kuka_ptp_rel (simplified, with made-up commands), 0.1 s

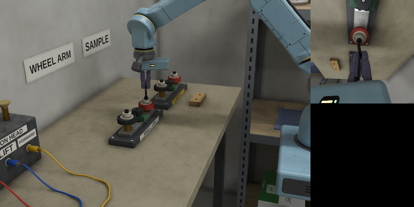R joints -8 34 -2 87 -18 68 59, 615 68 968, 2 0 -100, 94 33 1, 5. Torso joints 468. Camera 191 1119 1337, 33 -87 -36, -94 -34 -3

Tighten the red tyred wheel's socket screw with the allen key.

PTP_REL {A1 -2.11, A2 -0.53, A3 -3.15, A4 1.23, A5 2.47, A6 -0.82, A7 10.66}
GRIP(3.9)
